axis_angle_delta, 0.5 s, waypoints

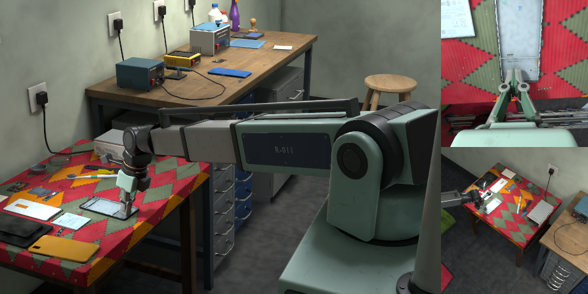R 756 -314 20, 27 -1 -96, -5 -100 -1, 0. Base. Camera -46 848 797, 37 -84 -39, -91 -41 0

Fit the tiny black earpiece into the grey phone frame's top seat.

position: -0.2 0.0 0.5; rotation: 0.50 0.86 0.03 0.5; gripper: 1.5
base: 0.0 0.0 0.0
